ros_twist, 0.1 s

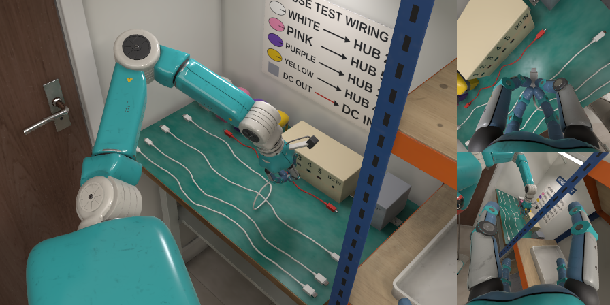R 338 -195 380, 19 97 -15, 97 -21 -9, 126, tips 0 -73 123, 72 0 123, 0 72 123, -72 0 123. L 470 342 132, 38 5 -92, 38 -92 10, 6, tips 0 12 122, 14 0 122, 0 -8 122, -7 0 122. Base. Camera 31 -413 1011, 26 68 -68, 93 -37 0

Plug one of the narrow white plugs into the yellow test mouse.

right_twist: {linear: {x: 0.000, y: 0.000, z: 0.000}, angular: {x: 0.00, y: 0.00, z: 0.00}}
right_gripper: {position: 0.126}
right_thumb: {thumb_x: 0.000, thumb_y: 0.000, thumb_z: 0.000}
right_index: {index_x: 0.000, index_y: 0.000, index_z: 0.000}
right_middle: {middle_x: 0.000, middle_y: 0.000, middle_z: 0.000}
right_ring: {ring_x: 0.000, ring_y: 0.000, ring_z: 0.000}
left_twist: {linear: {x: -0.086, y: 0.214, z: -0.048}, angular: {x: -0.07, y: 0.03, z: 0.64}}
left_gripper: {position: 0.000}
left_thumb: {thumb_x: 0.000, thumb_y: 0.000, thumb_z: 0.000}
left_index: {index_x: -0.012, index_y: 0.000, index_z: -0.010}
left_middle: {middle_x: 0.000, middle_y: 0.012, middle_z: -0.010}
left_ring: {ring_x: 0.011, ring_y: 0.000, ring_z: -0.010}
cmd_vel: {linear: {x: 0.000, y: 0.000}, angular: {z: 0.00}}
